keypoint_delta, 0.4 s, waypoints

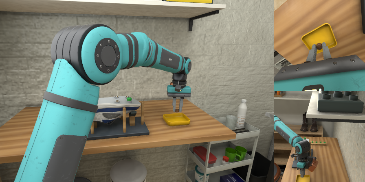R 210 326 813, 0 100 0, -100 0 8, 20. Camera 398, 0 27 96, 100 -1 0

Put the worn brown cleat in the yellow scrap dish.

R499513500481501501521501498
